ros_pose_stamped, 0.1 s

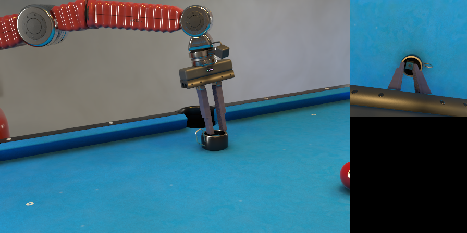R 523 671 811, 9 12 -99, -7 -99 -12, 25. Camera 1433 123 1105, -88 42 -24, 44 90 -5
pose: {position: {x: 0.5228, y: 0.6709, z: 0.8115}, orientation: {x: -0.997, y: 0.038, z: -0.043, w: 0.060}}
gripper: {position: 0.0252}

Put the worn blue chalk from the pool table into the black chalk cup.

pose: {position: {x: 0.5229, y: 0.6699, z: 0.8342}, orientation: {x: -0.997, y: 0.038, z: -0.044, w: 0.059}}
